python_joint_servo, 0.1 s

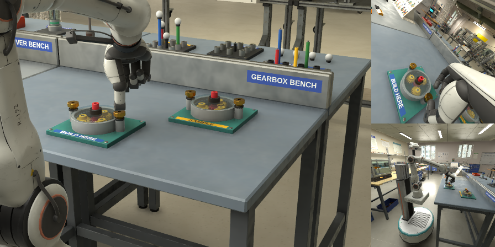R joints -12 -13 121 18 47 -60, 509 186 79, 4 3 -100, 75 66 5, 21, tips 24 37 155, 24 97 157, 9 62 106, -14 57 94, -30 56 85. Torso joints 328. Base. Camera -458 -687 536, 76 53 -36, 57 -82 0
arm.servo_j([-0.201, -0.231, 2.113, 0.312, 0.812, -1.044])
arm.gripper.move(0.021)
arm.move_thumb(0.024, 0.037, 0.155)
arm.move_index(0.024, 0.097, 0.157)
arm.move_middle(0.009, 0.062, 0.106)
arm.move_ring(-0.014, 0.057, 0.094)
arm.move_little(-0.030, 0.056, 0.085)
torso.move(0.328)
base.move(0.000, 0.000, 0.000)

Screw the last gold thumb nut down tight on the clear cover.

arm.servo_j([-0.195, -0.220, 2.124, 0.338, 0.809, -1.080])
arm.gripper.move(0.022)
arm.move_thumb(0.024, 0.036, 0.154)
arm.move_index(0.024, 0.096, 0.156)
arm.move_middle(0.008, 0.062, 0.105)
arm.move_ring(-0.015, 0.057, 0.094)
